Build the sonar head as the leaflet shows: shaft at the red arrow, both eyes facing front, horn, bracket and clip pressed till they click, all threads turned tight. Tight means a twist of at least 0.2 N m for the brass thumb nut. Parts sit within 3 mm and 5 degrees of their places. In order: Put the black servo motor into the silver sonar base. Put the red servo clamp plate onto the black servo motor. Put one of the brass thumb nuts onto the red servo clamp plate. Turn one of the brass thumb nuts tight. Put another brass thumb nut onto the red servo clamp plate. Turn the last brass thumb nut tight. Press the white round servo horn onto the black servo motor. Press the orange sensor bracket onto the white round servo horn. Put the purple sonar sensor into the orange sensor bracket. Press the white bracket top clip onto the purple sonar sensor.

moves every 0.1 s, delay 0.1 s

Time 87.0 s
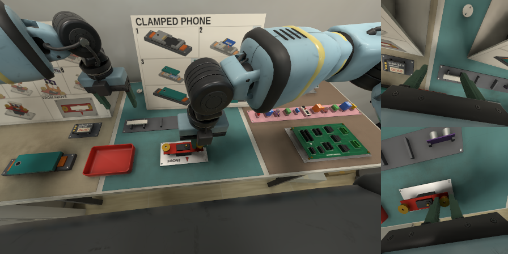C556 R508593294500600500600500503023e584527304 L442587330500600500599500510080e388524273

R501499498499556499500e498493499
R501499498500556499500
R500499498500552499500
R500499499500533500500
R500499499500512500500
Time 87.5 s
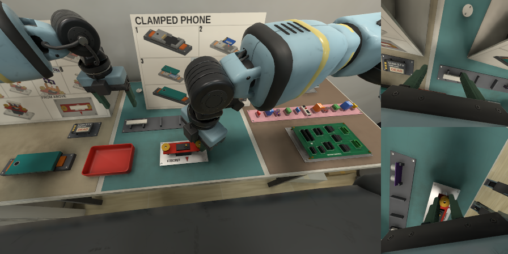C556 R508592294501600500554499416023e583523303 L442586329500600500599500510080e388524273

hold
hold
R500499499500500500510
R500499499500500500509
hold
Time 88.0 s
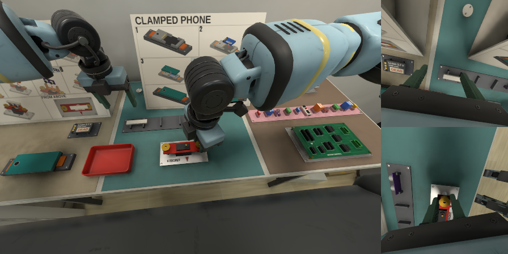C556 R508592294501600500544500410032e584523303 L442586329500600500599500510080e388524273

hold
R500501500500496500500
R500501500500476500500e499500500
R500500500499455500500
R500500500499446500500
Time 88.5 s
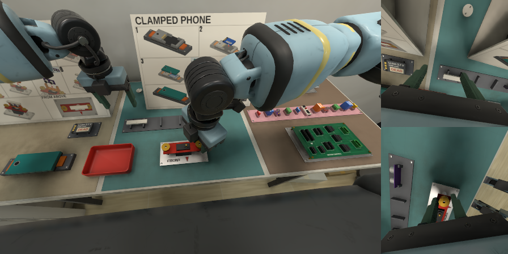C556 R508592294501600500565499424032e583523303 L442586329500600500599500510080e388524273

R500500500500445500500e502505501
R500500500500444500500
R500500500500444500500e501504501
R500501500499444500500
R500500500499443500500e501504501
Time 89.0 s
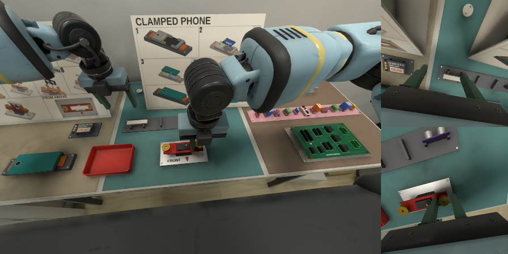C556 R508592294501600500598499518032e584527304 L442587330500600500599500510080e388525273

R500500500500444500500
R500499500500444501500e501503500
R500500500499444501500
R500501500499444500500
R500500500500444500500e499501500
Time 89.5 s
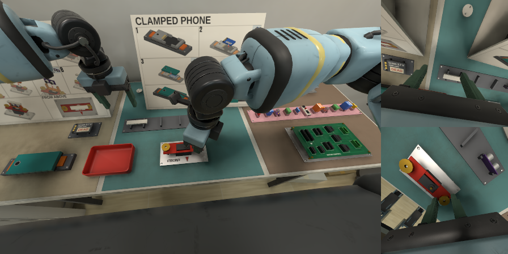C556 R508592294500600499532501595032e584529304 L442586329500600500599500510080e388524273

R500500500500444500500 Le500501500
R500500500500444500500e500504501
R501501500500444500500
R500499500500444501500e501502500
R500500500499444500500
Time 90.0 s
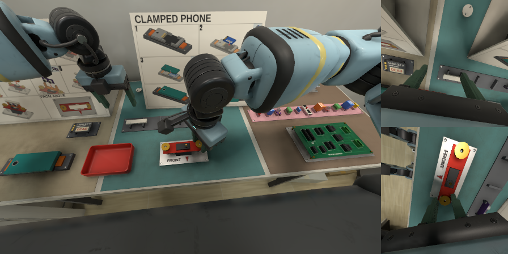C556 R508591293501600499433501574032e584530304 L442585329500600500599500510080e388524273

R500500500500444500500e499501500
R500500500500444501500
R500501500499444500500
R500501500500444500500e498501500
R500499500500444501500
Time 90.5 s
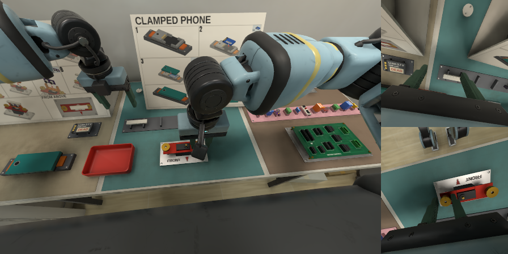C556 R508592294501600499402501478032e584533305 L442586329500600500599500510080e388524273

R500499500500445501500
R500501500499444500500
R500500501500448500469e498500500
R500500500500467500500
hold
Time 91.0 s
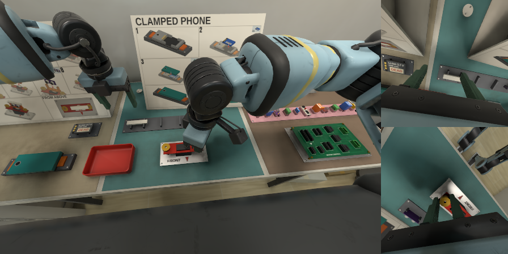C556 R508592294501600500464500407023e584534305 L442587330500600500599500510080e388524273

hold
R501500500500504500500
R501500500500524500500
R501500500500546500500
R501500500500556500500e501498500
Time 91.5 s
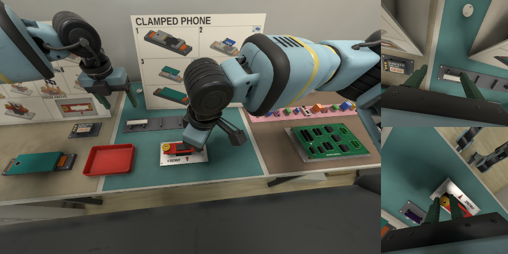C556 R508592294501600500447500415023e584534305 L442587330500600500599500510080e388524273

R501500501500558499500
R501500501500559499500e501496500
R501500501501558499500
R502500501501558499500
R502500501501559499500e500493499
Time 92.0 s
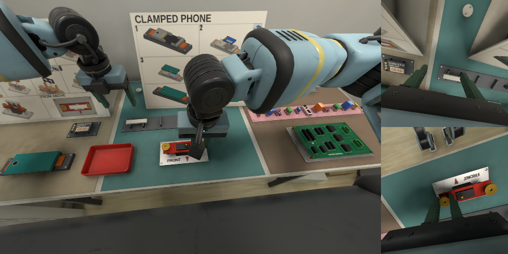C556 R508591293500600499400500507023e584531304 L442585329500600500599500510080e388524273

R502500501500558499500
R502500501500558499500
R502500501500559498500e498496500
R503500501500559498500
R503500500500559499500
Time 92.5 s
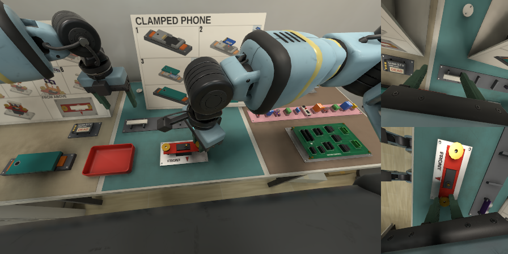C556 R508592294500600499459501591023e584531304 L442586329500600500599500510080e388524273

R503500500500559499500e499493499
R503500500500558499500
R503500500500558499500
R503500500500559499500e500494500
R502500499499559499500
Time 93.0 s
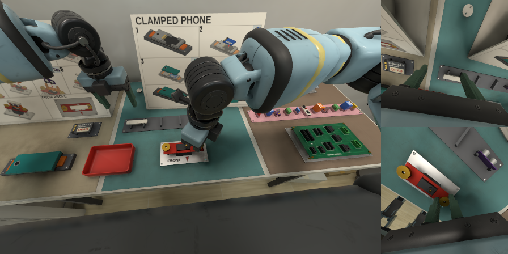C556 R508592294500600500561500579023e584528304 L442586329500600500599500510080e388524273

R502500499499559499500
R502500499500555499500
R502500499500536499500e498494499
hold
R501500501500504500500
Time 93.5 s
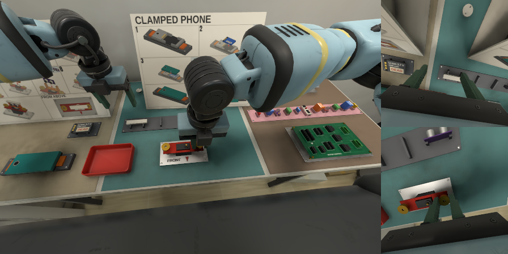C556 R508591293500600499600500508024e584526304 L442586329500600500599500510080e388524273

hold
hold
R501500501500519499500
R501500501500536499500
R502500501500542500500
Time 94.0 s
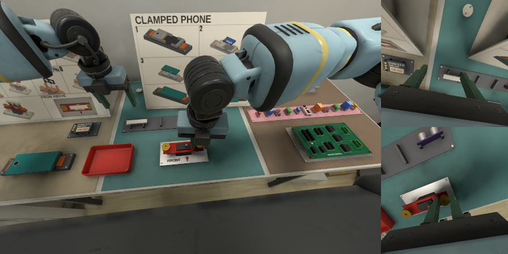C556 R508591293501600499599499489025e584525304 L442586329500600500599500510080e388524273

R502500501501540500500
R502500500500525499500e499494499
R501500499500510499500
hold
hold
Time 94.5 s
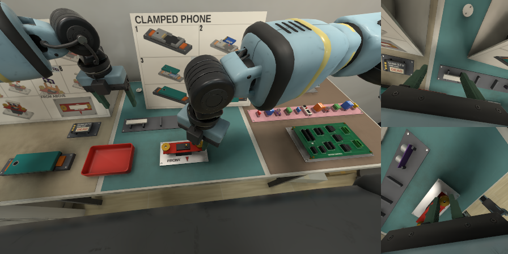C556 R508591294501600500585499447023e584523303 L442585329500600500599500510080e388524273

R501500499500501500515 L499503511
R501498499 L498506522
R501487499 L498507528
R501472499 L498507529500500500500
R501454499500501500500 L498507528
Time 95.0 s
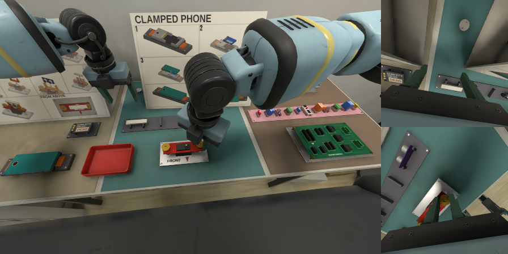C556 R508589293501600500585499447024e584523303 L441588339500600500599500510080e393526276

R501444499 L497507529
R501447500 L497509530
R504448501e504474490 L497509531
R520458501e520480487 L497509530
R539470502e539490483 L497508530
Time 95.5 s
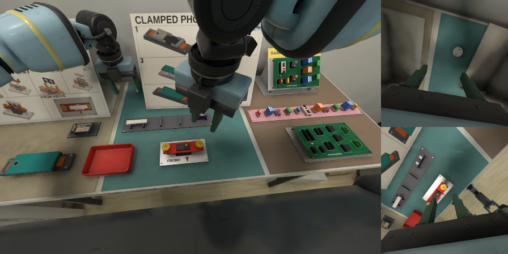C556 R510561294501600500584500446038e586510299 L439593355500600500599500510080e405531284

R554486504 L498508528500500500500
R561497506 L499506525
R562503506500500500500 L499504515
R563503505
R563502504e551518461
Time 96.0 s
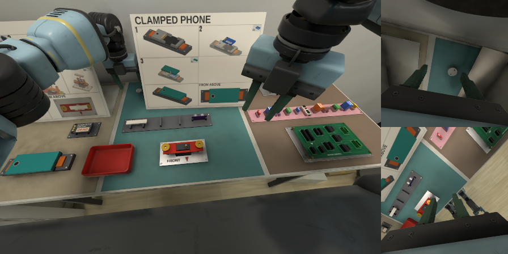C556 R540556297500600500584500446038e613513287 L438596367500600499599500510080e422537291

R562502505e546517458 L500499500
R559503505
R555504505
R539508504
R523511503
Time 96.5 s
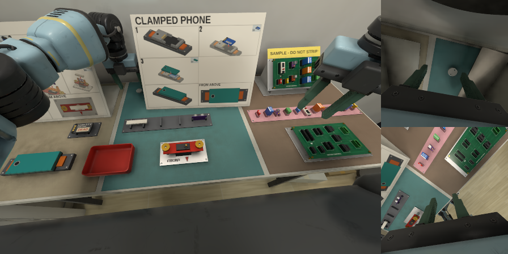C556 R571558299499600500584500446038e636524266 L438596367500600500599500510080e422537291

R509508501
hold
hold
hold
L501506499
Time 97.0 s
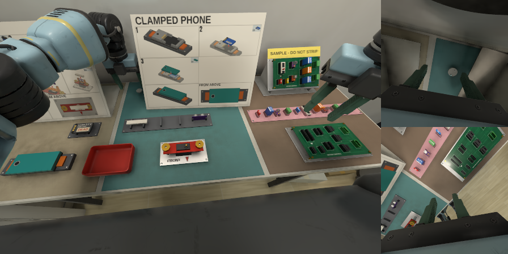C556 R575560300500600500584500446038e639527262 L438596367500600500599500510080e422537291

L502512499
L501514499
L501512500
L500507500
L500502500
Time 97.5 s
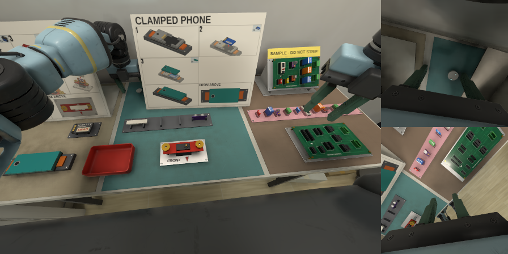C556 R575560300500600500584500446038e639527262 L439602366500600500599500510080e422539291

hold
L500500500500500500460
L500500500500500500460
L500500500500500500460
L500500500500500500469
hold
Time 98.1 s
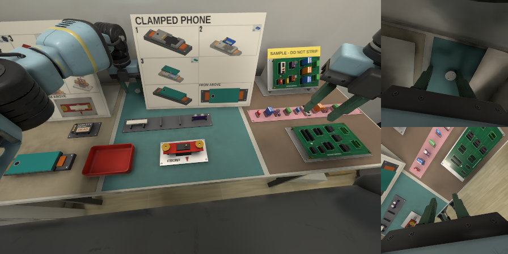C556 R575560300500600500584500446038e639527262 L439602366500600500599500510048e422540291

hold
L500501500
L500503500
L500504500500500500469
hold
hold
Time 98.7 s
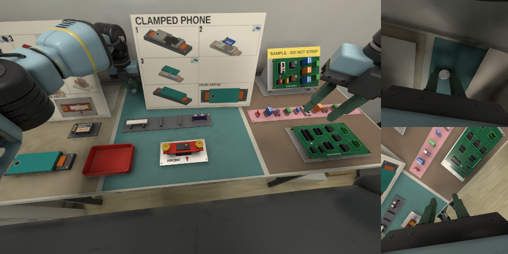C556 R575560300500600500584500446038e639527262 L438602367500600500599500510024e422540291

hold
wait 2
L501494498
L500485495
L500480485
R500500500 L502483474
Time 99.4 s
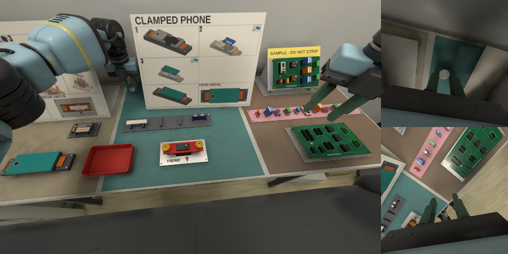C556 R575561300500600500584500446038e639527262 L439598365500600500599500510024e419538290

R500500500 L502484469e462482484
L503485467e467482484
L503485466500500500500
L503486467
L504485466499499500500
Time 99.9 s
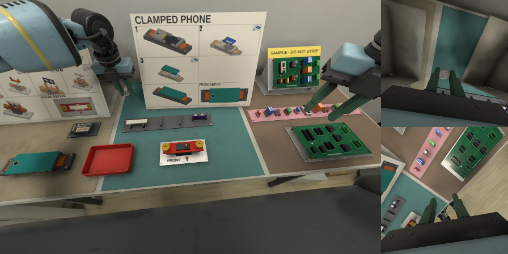C556 R575560300500600500584500446038e639527262 L440589347500600501599500510024e400528282

L507486465499496500500
L516488464499485500500
L526491463499474500500e494485492
L534494466499466500500e504481498
L538498470499460500500e511483503
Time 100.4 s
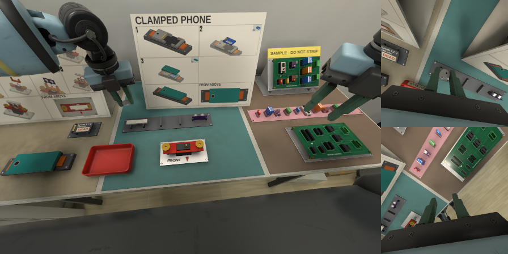C556 R575560300500600500584500446038e639527262 L449583328500600500593500538024e392522275

L540501472499458500500
L539500473500457500500
L539499473500457500500
L539499473500458499500e522486507
L539500473500458499500e525485507
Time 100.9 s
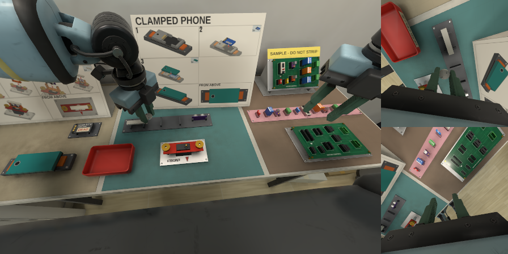C556 R575561300500600500584500446038e639527262 L470583313500600500539500592024e400515279

L540500473500457500500e529485508
L539500473500457500500e532484507
L540500472500456500500e534482505
L539500473500457500500
L530504480500468499500
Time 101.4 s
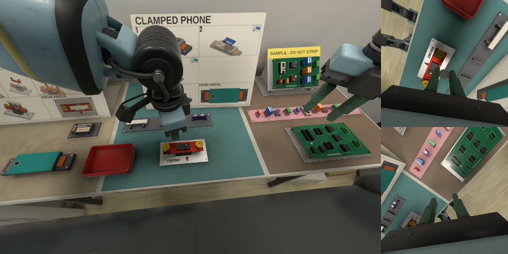C556 R575561300500600500584500446038e639527262 L492583298500600501460499591024e417506283

L517510488500481499500
L507509495500490500500
hold
hold
L500500500
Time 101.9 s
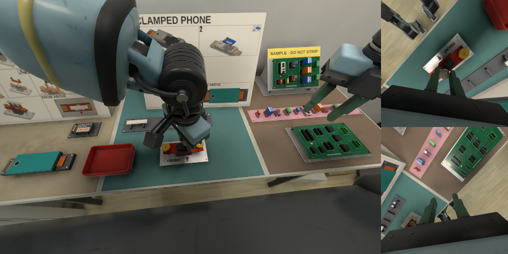C556 R575561300500600500584500446038e639527262 L499586293500600501437499578024e427503284

hold
L499504500499505500500
L497509500499511500500
L497508500499509500500
hold
hold
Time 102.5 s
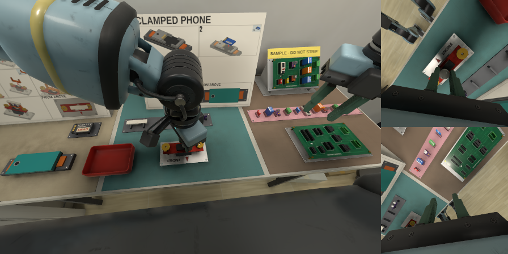C556 R575561300500600500584500446038e639527262 L498589293500600500446501584024e426506285

L501502500
L501505500
L500505500
hold
hold
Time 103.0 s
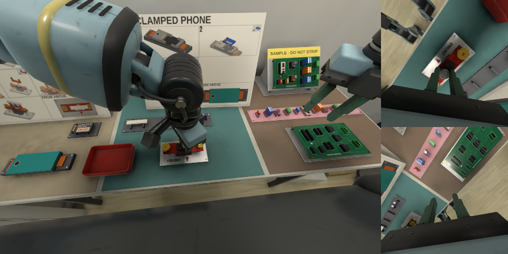C556 R575561300500600500584500446038e639527262 L498590293500600500446500584024e426507285

L500503500
L500505500
L500508500
L500510500
L500510500
hold
L500507500
L500503500
L500500500
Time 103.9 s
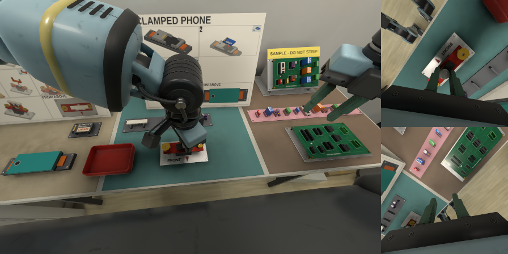C556 R575561300500600500584500446038e639527262 L498590294500600500446500584024e426507286

L500497500
L500496500
hold
hold
L500496500500500500515
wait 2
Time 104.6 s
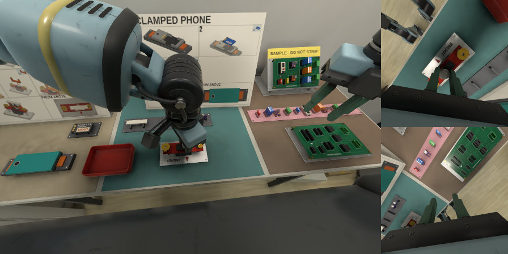C556 R575561300500600500584500446038e639527262 L498590293500600500446500584024e426507285

hold
L499495499
L496483499e496489494
L484478497500498500504
L465483495500495500500
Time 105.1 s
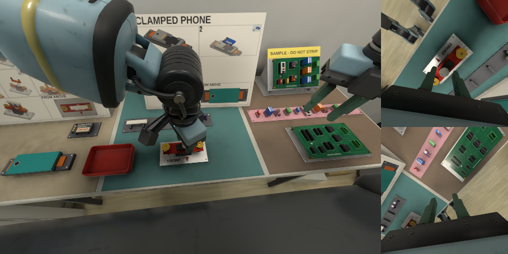C556 R575561300500600500584500446038e639527262 L497586293500600500446500584039e425504284

L450492493500493500503
L443498492500492500500
L441501491500492501504e441513475
L440501491499492501500e442516470
L441501491499492500504e443522465
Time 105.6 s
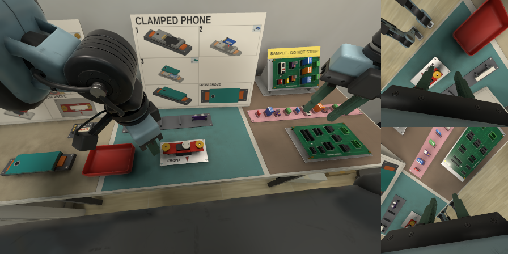C556 R575561300500600500584500446038e639527262 L471581289500600500435500576050e398504273

L440501491500492500500e446525459
L439502491500491501504
L441502491500491501500e456530451
L441501491500492501504
L440501492500492501500
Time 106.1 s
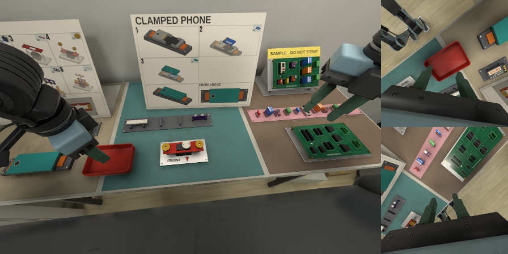C556 R575561300500600500584500446038e639527262 L439582284501600500424501565058e370518249

L440501492499492501504
L440501492499492501500
L439501491500492501504
L440501491500492501500
L440501492500491500503
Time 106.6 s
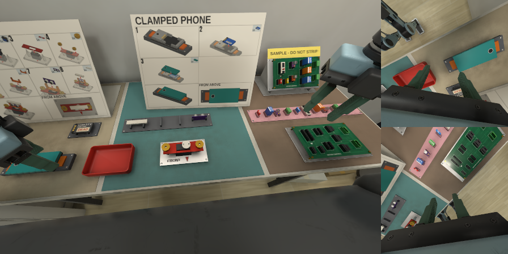C556 R575561300500600500584500446038e639527262 L407582280501600500415500553070e358533219

L440501492500491500500
L439501492499492501504
L440501492499492501500
L439500492500492501504
L440500492500492501500
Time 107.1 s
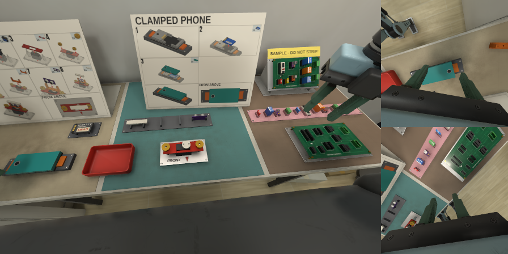C556 R575561300500600500584500446038e639527262 L374583275501600500408501538077e358542200

L440500492500491501504
L439501493500491501500
L442504493500492501503
L447510494500493500500
L460516496500495501500
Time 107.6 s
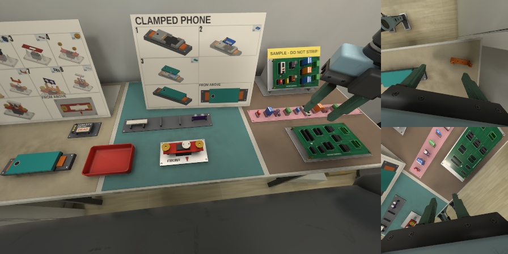C556 R575561300500600500584500446038e639527262 L342584270501600500403501523088e358543195

L479522499
L493519501500499501500
L498509501
hold
hold
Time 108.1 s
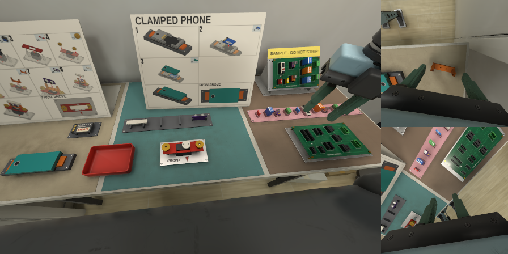C556 R575561300500600500584500446038e639527262 L331592268500600500402500518088e358542196

L502507504
L503514506
L502518504
L501519501
L500517500501500500500
